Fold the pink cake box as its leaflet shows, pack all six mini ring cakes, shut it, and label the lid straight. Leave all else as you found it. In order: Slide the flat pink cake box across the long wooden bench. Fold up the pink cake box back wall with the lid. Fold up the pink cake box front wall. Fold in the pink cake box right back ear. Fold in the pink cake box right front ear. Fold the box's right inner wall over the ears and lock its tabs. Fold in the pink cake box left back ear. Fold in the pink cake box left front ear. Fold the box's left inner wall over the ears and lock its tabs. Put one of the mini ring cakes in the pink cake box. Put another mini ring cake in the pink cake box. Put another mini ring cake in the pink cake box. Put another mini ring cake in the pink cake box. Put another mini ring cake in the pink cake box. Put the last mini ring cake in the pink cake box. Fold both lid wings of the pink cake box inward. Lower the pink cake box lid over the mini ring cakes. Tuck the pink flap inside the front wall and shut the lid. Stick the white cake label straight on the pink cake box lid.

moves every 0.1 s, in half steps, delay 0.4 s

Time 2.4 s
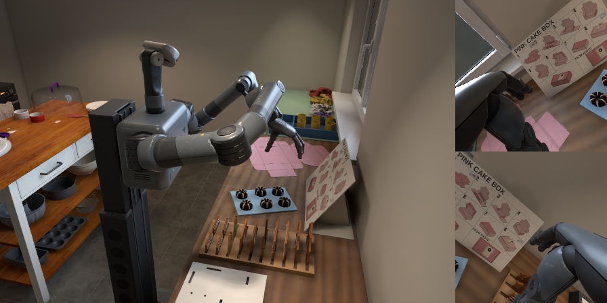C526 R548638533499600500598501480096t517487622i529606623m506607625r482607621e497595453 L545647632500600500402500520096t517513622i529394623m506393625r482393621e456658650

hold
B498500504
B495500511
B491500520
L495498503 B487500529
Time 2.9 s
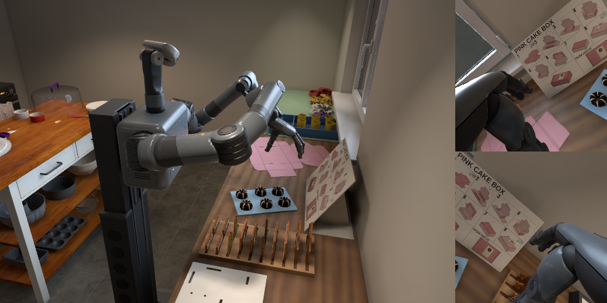C526 R548639533499600499598501480096t517487622i529606624m506607625r482607621e497595453 L545648632500600500402500520096t517513622i529394623m506393625r482393621e456658650

L493498505 B483499537
R495498503 B480499544
B477499550
R498498502 B474499555
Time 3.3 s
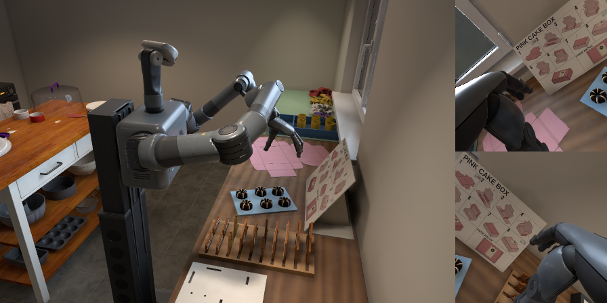C526 R546639538499600500599501484096t517487622i529606623m506607625r482607621e497595457 L539648637500600500401500516096t517513622i529394623m506393625r482393621e446658652

L498498500 B472498562
B469498568
R496498501 B467498571
B465497574
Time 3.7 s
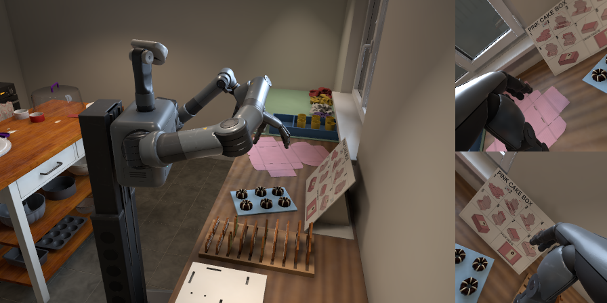C526 R535639558499600499600501498096t517487622i529606623m506607625r482607621e498595471 L514648655500600500400500502096t517513622i529394623m506393625r482393621e419658656

L497498497 B464497578
B463497579
B462497579
B463497580
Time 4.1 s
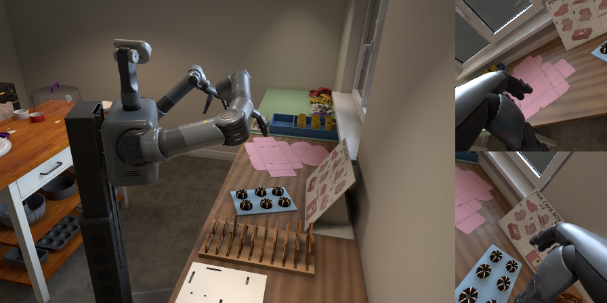C526 R513639583499600499598501519096t517487622i529606623m506607625r482607621e496595492 L473648673500600500402500481096t517513622i529394623m506393625r482393621e378658654

B463497581
B463497579
B464497576
L500498498 B466497572
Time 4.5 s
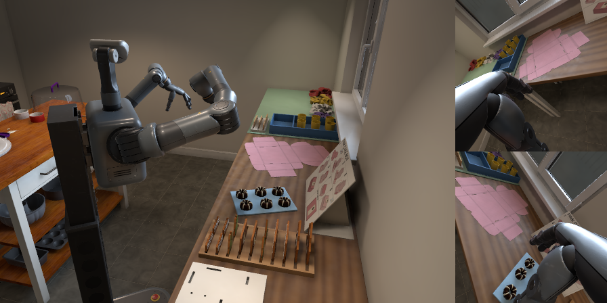C526 R483639606500600499591501542096t517487622i529606623m506607625r482607621e489595513 L422648683500600500410500457096t517513622i529394623m506393625r482393621e334658641

B468497568
B470497563
B472498557
L504500499 B475498551
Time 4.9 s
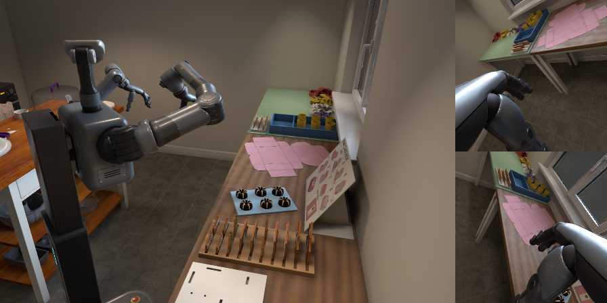C526 R448639620500600499578501563096t517487622i529606623m506607625r482607621e477595531 L370648681500600500423500437096t517513622i529394623m506393625r482393621e296658619

B479498545
B482498540
L505500503 B485499533
R504500501 B488499524
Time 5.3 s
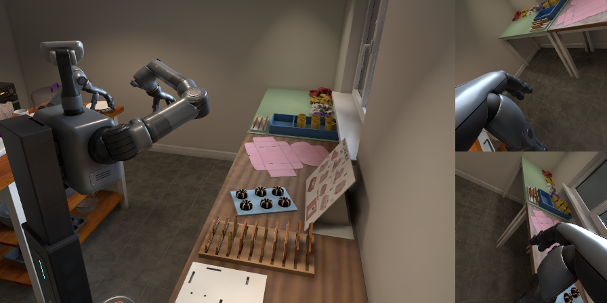C526 R418639625500600499564501577096t517487622i529606623m506607625r482607621e464595543 L330648669500600500436500423096t517513622i529394623m506393625r482393621e271658596

B492499516
R506502499 L504500501 B496499509
L506500501 B502499506
B508499508
